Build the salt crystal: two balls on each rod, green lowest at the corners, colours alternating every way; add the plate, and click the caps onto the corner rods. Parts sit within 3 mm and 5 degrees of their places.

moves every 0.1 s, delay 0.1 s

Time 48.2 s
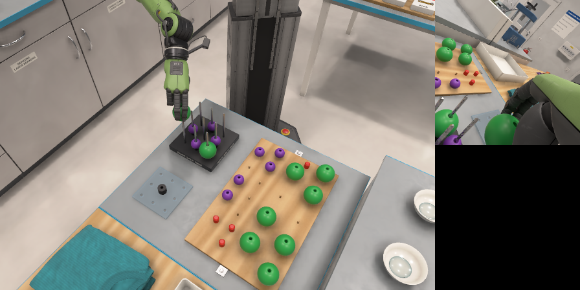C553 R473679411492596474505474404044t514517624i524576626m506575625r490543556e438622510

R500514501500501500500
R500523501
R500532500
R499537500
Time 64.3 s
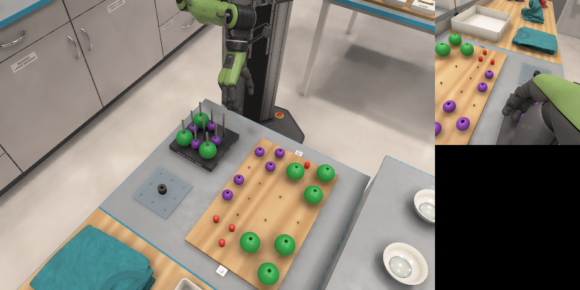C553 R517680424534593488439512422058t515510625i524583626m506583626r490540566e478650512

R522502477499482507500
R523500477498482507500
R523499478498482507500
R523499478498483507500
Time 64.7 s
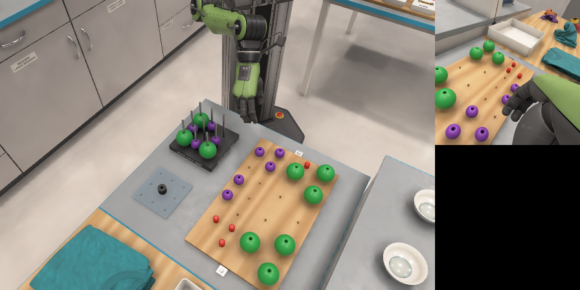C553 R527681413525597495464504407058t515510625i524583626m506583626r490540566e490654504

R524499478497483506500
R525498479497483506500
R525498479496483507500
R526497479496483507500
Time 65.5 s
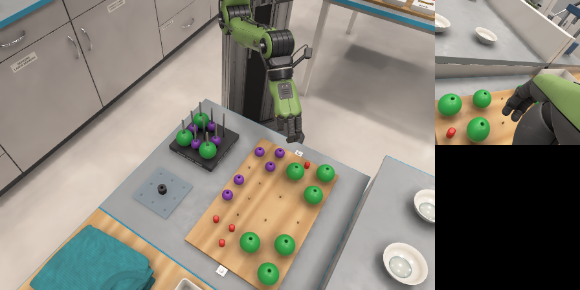C553 R548680395507600493514492401058t515510625i524583626m506583626r490540566e512655488

R529499481494484506500
R529500482493484507500
R530502483493484507500
R531505483493484507500
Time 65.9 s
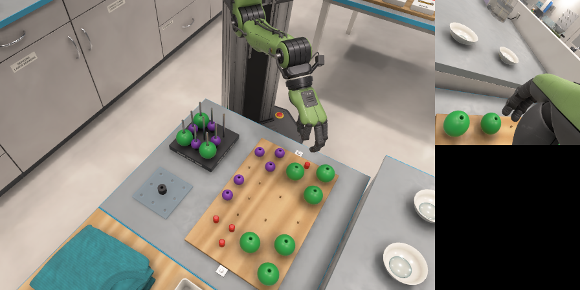C553 R559680386499599486539487409058t515510625i524583626m506583626r490540566e522653482

R531512485493484507500
R530520487492485507500
R525533492493488506500
R519542498495491505500
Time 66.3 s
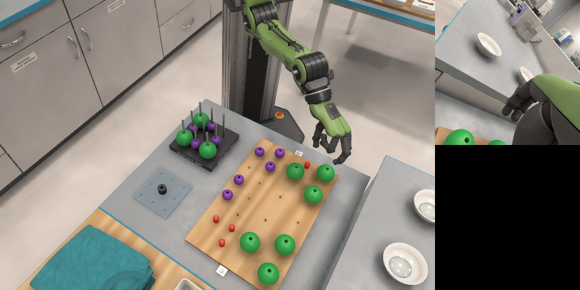C553 R570684380494597476558484420058t515510625i524583626m506583626r490540566e531649477

R509539503497495503500
R503529505
R500515504
R500505502
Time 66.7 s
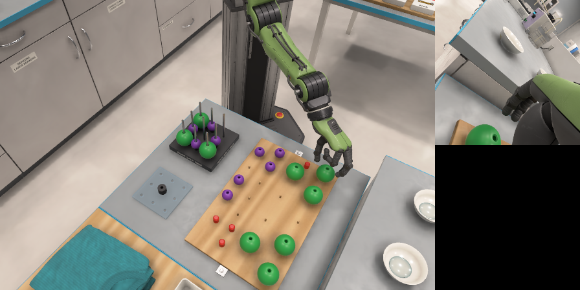C553 R575701380491595471565483426058t515510625i524583626m506583626r490540566e533649477

hold
hold
hold
R500509500
R500518501499500500500
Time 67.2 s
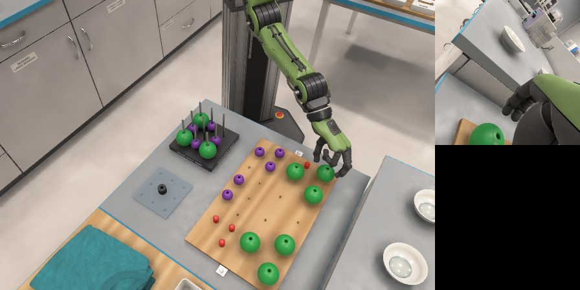C553 R575701380492595471565483426058t515510625i524583626m506583626r490540566e533649477

R500520501
R500517500t500504500i500497500m500495500
R500511499t500511500i500490500m500489500
R500505500t500507500i500493500m500496500
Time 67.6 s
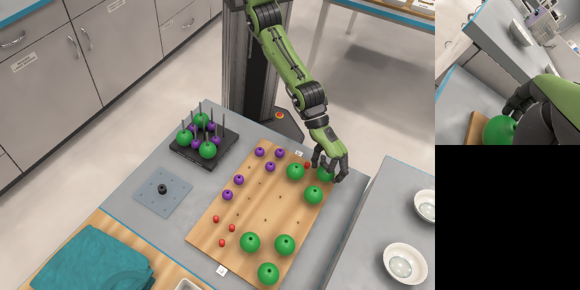C553 R575708380491595470565483426057t515510625i524583626m506582626r490540566e533648476

Rt500505499i500498499m500498499r500500499
Rt501511498i499496499m500496498r500500497
Rt501517497i499493498m500491497
R500498500i499492499r500500497
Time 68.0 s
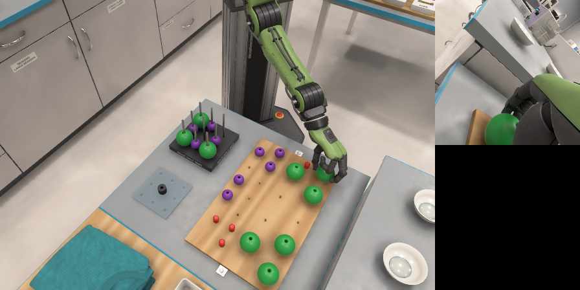C553 R575710380491595470565483426045t515517624i524578625m506577625r490541564e533648475

R500490500t501516497i499490498m500491498r500500497
R498480501t501517497i499491499
R490467506500502499500r500500497
R479459511500504499500r500501497
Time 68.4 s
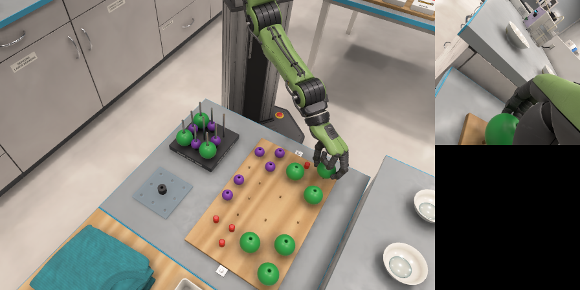C553 R574704381491595470565482426044t515517624i523577625m506576625r490541561e533649477

R467460516500505499500
R459467520501507500500r500501497
R455475522501508500500
R452480522501509500500
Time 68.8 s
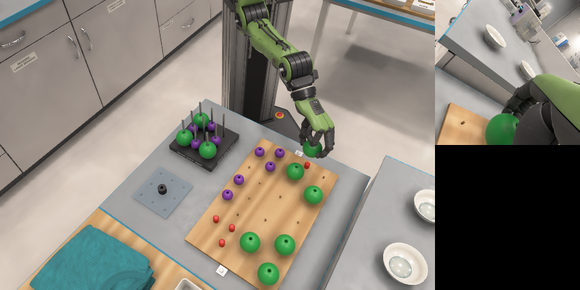C553 R560688388490595471558482421044t515517624i523577625m506576625r490542557e525654486

R450484524501510500500r500501499
R450486524501511500500
R449488524500511500500
R449490524500511500500
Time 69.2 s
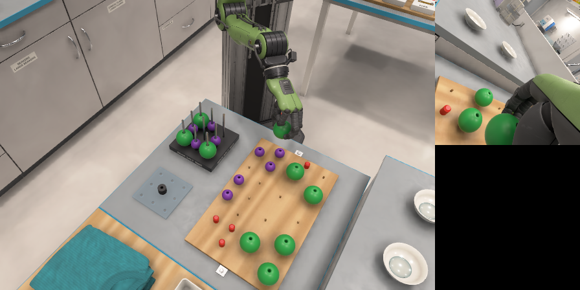C553 R540681399487595473546482413044t515517624i523577625m506576625r490543556e509657496

R449492524501511501500
R448494524501511501500
R448496525500510501500
R451497524500508501500
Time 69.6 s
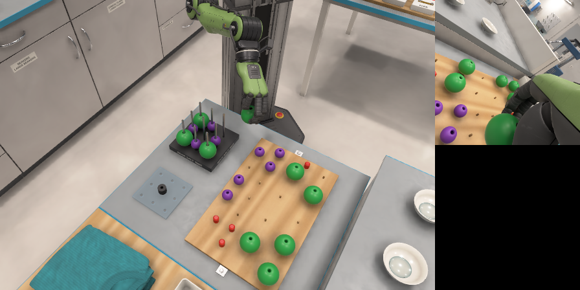C553 R518678409482595476531483407044t515517624i523577625m506576625r490543556e486653504

R461499519500505501500
R473502513
R487502506
hold
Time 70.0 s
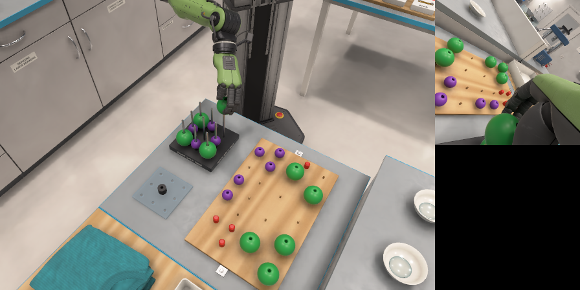C553 R503678417480595477525482405044t515517624i523577625m506576625r490543556e463642510

hold
hold
R499500500500500500500
R499502500
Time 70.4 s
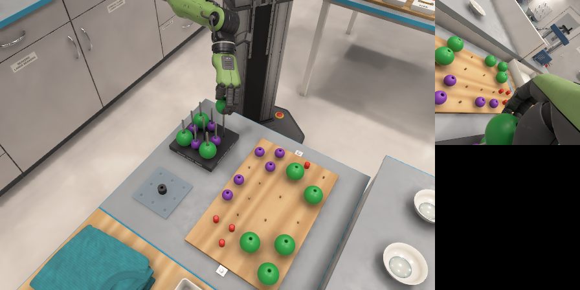C553 R503678417480595477525482405044t515517624i523577625m506576625r490543556e462641510

R499505500
R499508500500499501500
R499511500500498501500
R500518500500497500500
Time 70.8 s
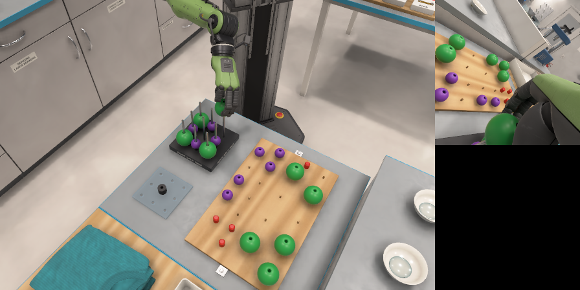C553 R503680417479595477526483405044t515517624i523577625m506576625r490543556e462641511

R500527501500496500500
R499534501500496500500
R500536500500496500500
R500533500500496500500
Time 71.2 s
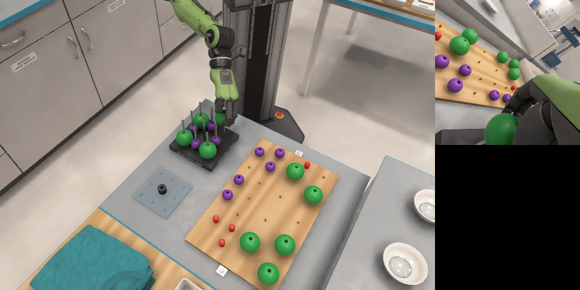C553 R503691417481595476531483407044t515517624i523577625m506576625r490543556e466643514

R499528501
R499520501500498500500t500509499i500496500m500496500
R500509500t500499500i500499500m500499500
R500502500500500500500t500498500i500501500m500501500
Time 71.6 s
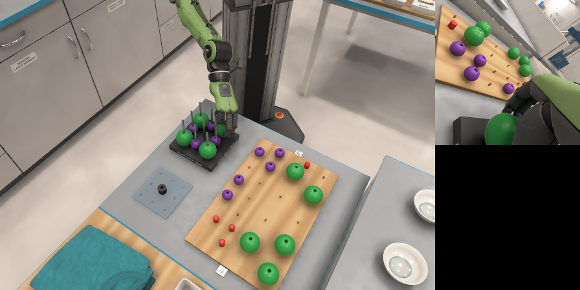C553 R502703417482595475535483408045t515517624i524578625m506576625r490543556e471646516

Rt500497500i500503500m500502500
Rt500497500i500504500m500504500
hold
Ri499500500
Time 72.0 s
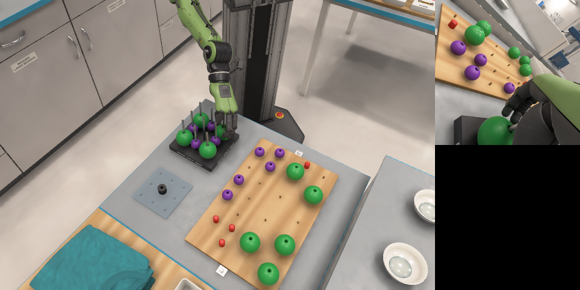C553 R502703417482595475535483408052t515514624i524581626m506579625r490543556e471646516

Ri500499500
Rr500500501
Rr500499504
hold
Rr500499503
Rr500499503
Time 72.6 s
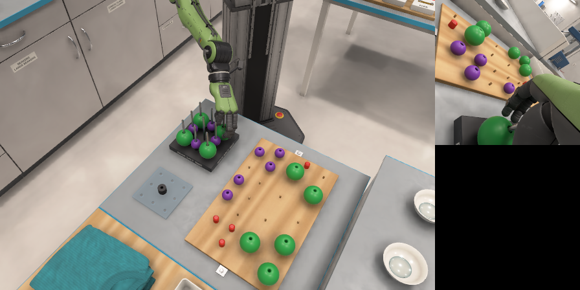C553 R502703417482595475535483408053t515513624i524581626m506581625r490542558e471646516

Rr500499504
R500498500r500499505
R500488500500501500500
R500476500500502500500
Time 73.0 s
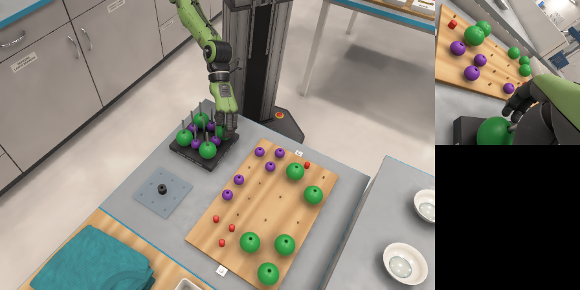C553 R502703417482595475535483408053t515513624i524581626m506581625r490540563e471646516

R500461500500504500500r500500501
R503452498500506500500
R514460489500505500500
R526476477t500497500i500503500m500503500
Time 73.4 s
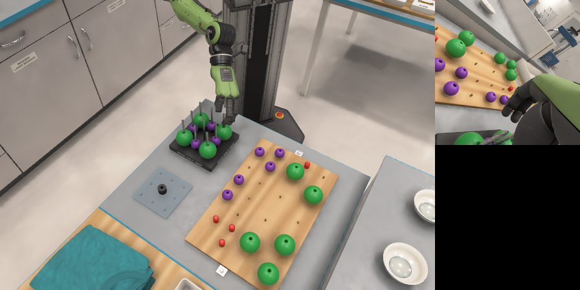C553 R503688417481595476530483406053t515513624i524581626m506581625r490540566e465643513

R537491467500500499500
R542500463501498498500
R543505462501496498500
R542506462501495497500
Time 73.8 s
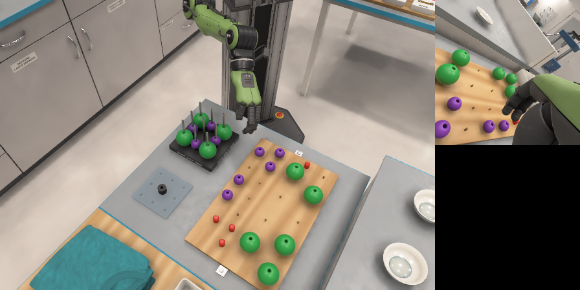C553 R519683402482596477529483406059t515510624i524584626m506583625r490540566e484652502

R542508462501495497500
R542509462501495497500
R543510462500495497500
R543511463500495496500
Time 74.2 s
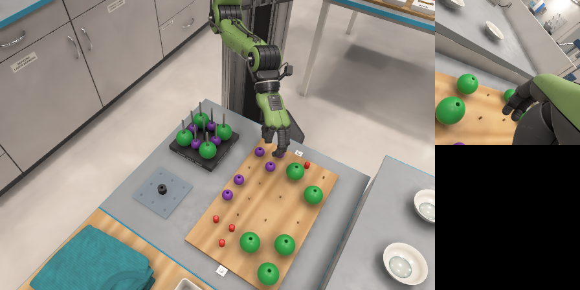C553 R534686388487597478535484408059t515510624i524584626m506584625r490540566e505655488

R541513464501496497500
R540515464501496497500
R538518466500496497500
R533521471500497497500
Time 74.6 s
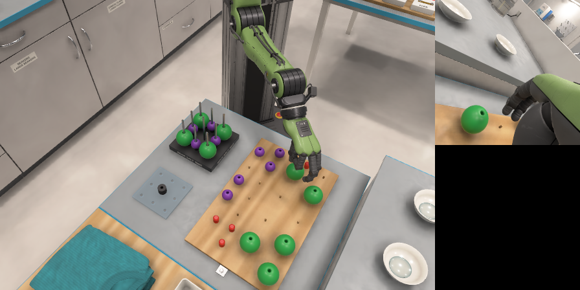C553 R555692370493598479541483410059t515510624i524584626m506584625r490540566e521649472

R523521480500498498500
R512518490
R503511497
hold
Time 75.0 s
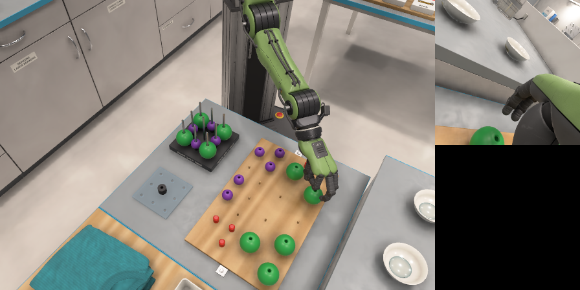C553 R563700362496598479543483411059t515510624i524584626m506584625r490540566e529640460

hold
hold
R500507500
R500514500
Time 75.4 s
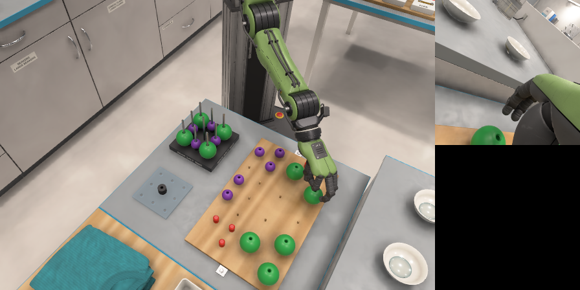C553 R563701362496598479543482411059t515510624i524584626m506584625r490540566e529640460

R500517500
R500516500
R500513501
R500509500t500505500i500496500m500496500
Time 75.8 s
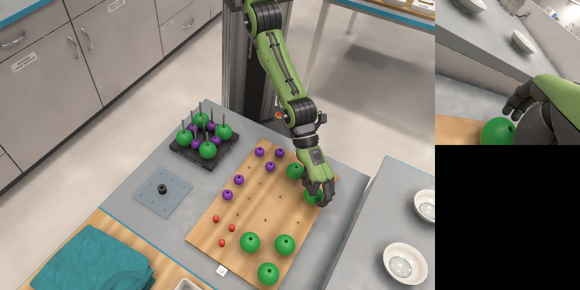C553 R563707362496598479543483411059t515510624i524584626m506584625r490540566e530638457

R500505500t500511500i500489500m500489500
Rt500506500i500498500m500498500
R500500500t500502500i500498500m500498500
Rt500503499i500497499m500498499
Rt500510499i499492499m500493499r500500498
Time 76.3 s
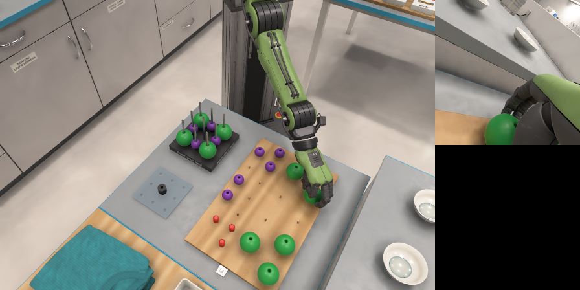C553 R563710363496598479543482411048t515516624i524579626m506579625r490540566e531636456

Rt501517498i499490499m500491498r500500497
R500496500t501517497
R500490500t501518497i499491499m500491498r500500497
R498480501r500500497
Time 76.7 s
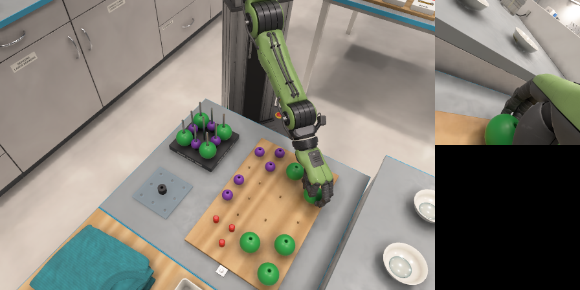C553 R563708362496598479543482411045t515517624i524577626m506576625r490540563e530637456

R494472504i499490499
R485467510500502500500r500501497
R477467516500504500500
R469470522500506499500
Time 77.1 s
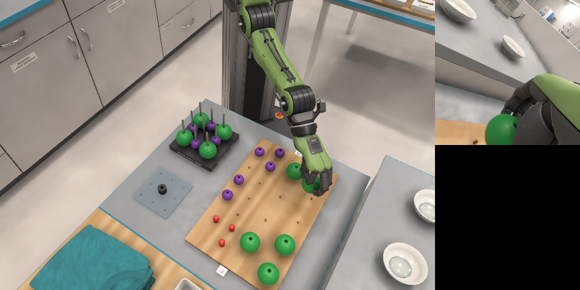C553 R559697365495598479541483410044t515517624i524576626m507576625r490541559e527643463

R463472525500508499500t502518497r500501498
R460477527501509499500
R458480528501509500500
R457484528501510500500r500501498
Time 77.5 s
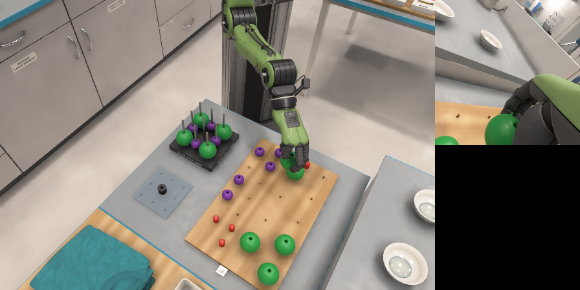C553 R545686375494598479532482407044t515517624i524576626m507576625r490542557e515651476

R456486528501511500500
R455488529501511500500
R455489529501512500500
R454491529501512500500
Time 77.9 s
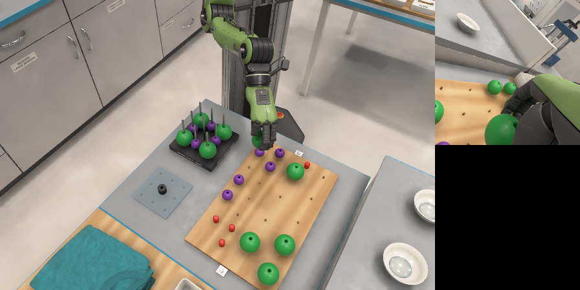C553 R525680389491598482515483403044t515517624i524576626m507576625r490543555e499653486

R454493530500512501500
R454494530500511501500
R455495530500511501500
R455498530500510501500
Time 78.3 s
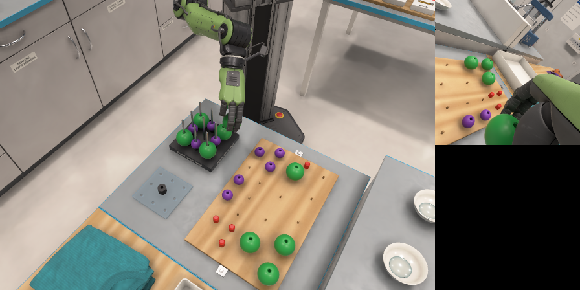C553 R505676402488598483499483401044t515517624i524576626m507576625r490543555e477649496

R457501528500508501500
R467504522500505501500
R478506514
R490504507
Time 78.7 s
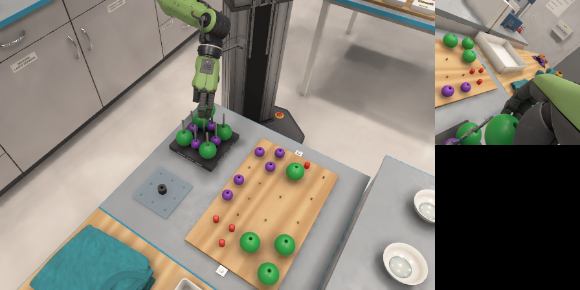C553 R490677412485598484489482402044t515517624i524576626m507576625r490543555e455635503

hold
hold
hold
R500503501500498500500
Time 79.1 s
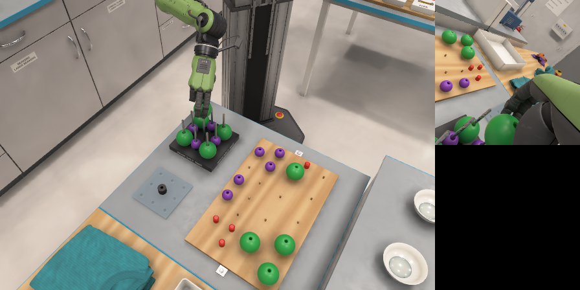C553 R488678414485598484489483402044t515517624i524576626m507576625r490543555e452631504

R500507501500497500500
R500509501500497500500
R500510501500496500500
R500517501500494500500
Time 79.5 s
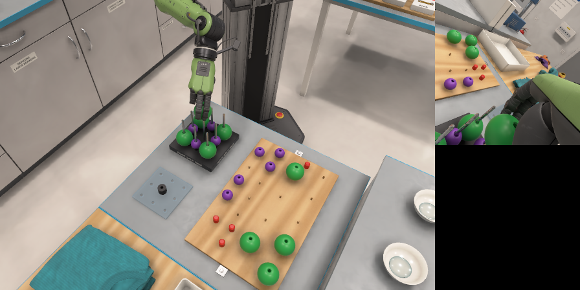C553 R488681414486598484493483402044t515517624i524576626m507576625r490543555e452631505

R500524500500493500500
R500529500500492500500
R500531501500493500500
R500528501500494500500
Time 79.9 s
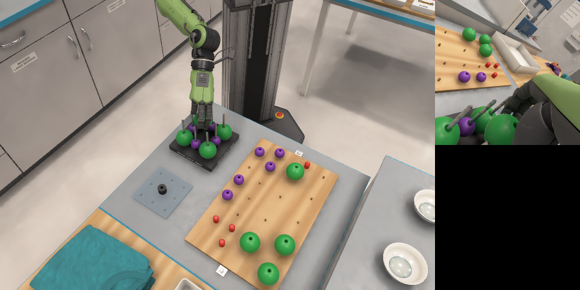C553 R488691414487598482503483402044t516517624i524576626m507576625r490543555e454634509

R500522500500496500500t501514498i499493499m500494499
R500511500t500505500i500497500m500498500
R500503500t500499500i500501500m500501500
Rt500498500i500502500m500502500
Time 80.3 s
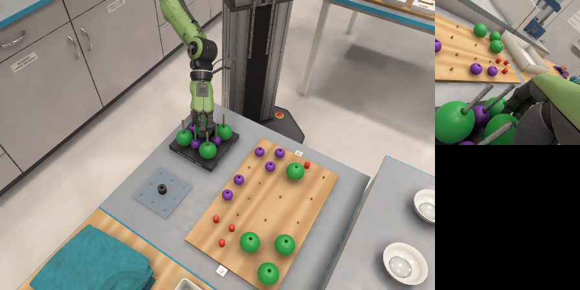C553 R488699414488598482508483402046t516516625i524577626m507577626r490543555e458638511

Rt500497500i500503500m500503500
Rt500496500i500504500m500504500
hold
Rt500499500r500498505
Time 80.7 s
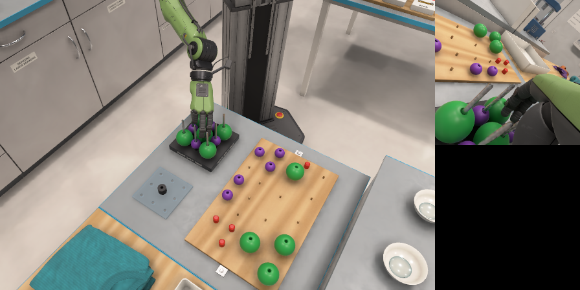C553 R488699414488598482508483402053t516513625i525581626m507580626r490543555e458638511

Ri499500500r500499505
Rr500499505
Rr500499506
hold
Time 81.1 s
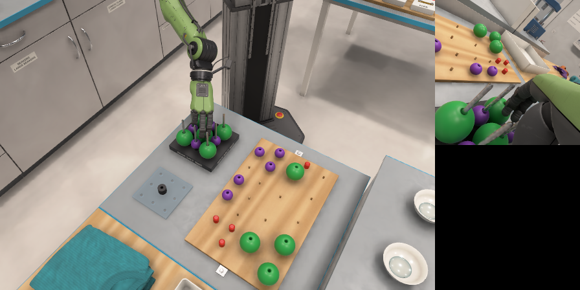C553 R488699414488598482508483402055t515512625i524582626m507582626r490542561e458638511

Rr500499504
R500498500
R500489500500501500500r500500501
R500478500500504500500
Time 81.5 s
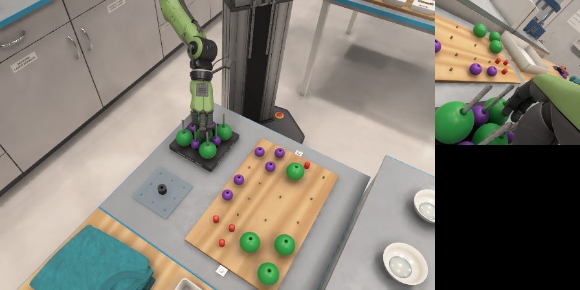C553 R488698414488598482508483402054t515512625i524581626m507582626r490540565e458638511

R500462500500508500500
R502454497500511500500t500504500i500496500m500495500
R508463482499508502500t500505500i500495500
R514480464498502505500m500494500
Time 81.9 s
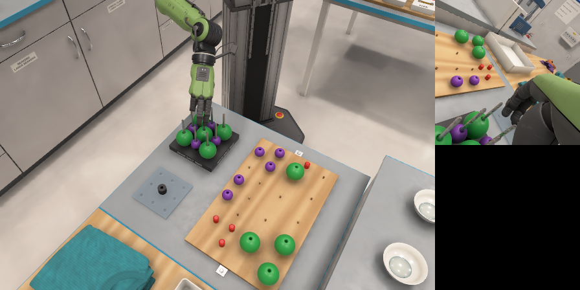C553 R488682413486597483496482402051t516514625i524580626m507579626r490540566e453632507

R518497452500497506500t499504500i500495500m500495500
R519508448501494506500t499504500
R519516449501492505500t500505499i500496499m500497499
R517520451501490505500t500502500i500499500m500500499
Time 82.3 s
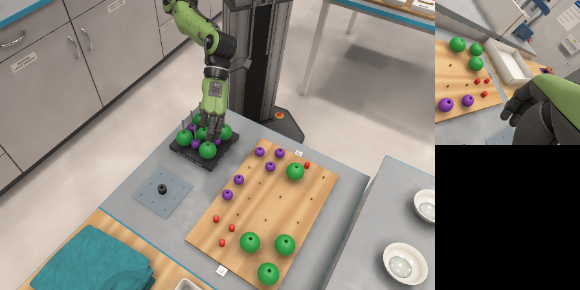C553 R495682393479596482502482402040t515519625i524574626m507573626r490540566e470644494

R516524453501490505500
R515527454501490505500i500501500m500501500
R514532458500491504500
R512535465500492503500
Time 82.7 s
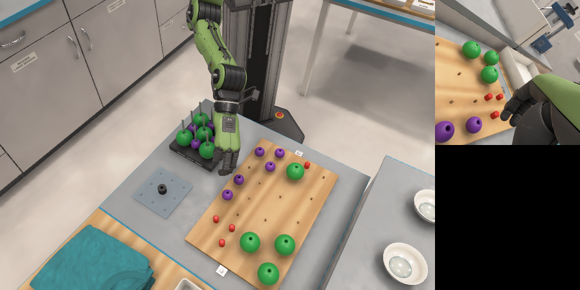C553 R502691375475595481515485402038t515520625i524573626m507573625r490540566e489648478

R507532478500495502500
R503524489500497501500
R500514497
hold
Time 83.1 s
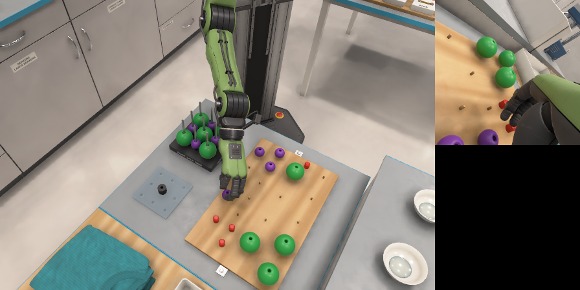C553 R505705364474594480524487404039t515520625i524574625m507574625r490540566e499645467

hold
hold
R499508500499499500500
R499515500
